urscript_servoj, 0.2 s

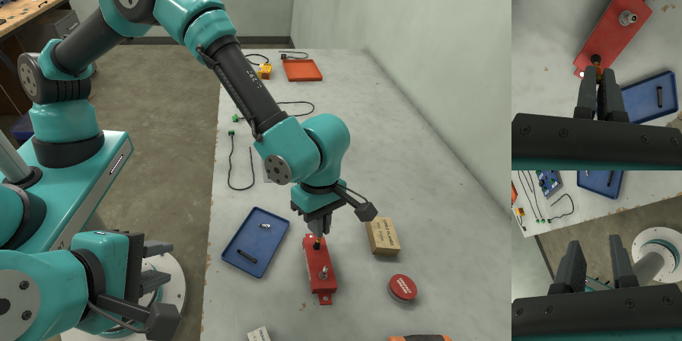R joints 24 11 137 -125 -34 -69, 476 -281 211, 34 63 -70, 2 -75 -66, 30. L joints -28 62 74 -16 41 -18, 726 -112 90, 15 -22 -96, -83 -56 0, 7. Camera 623 -451 565, -6 71 -70, 100 10 2
servoj([0.4239, 0.1927, 2.3871, -2.1787, -0.5976, -1.1987]) # right
rq_move(175) # right
servoj([-0.4899, 1.0761, 1.2923, -0.2737, 0.7204, -0.3088]) # left
rq_move(237) # left

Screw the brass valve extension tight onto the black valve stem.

servoj([-0.4723, 1.1040, 1.2010, -0.1646, 0.8224, -0.7308]) # left
rq_move(254) # left
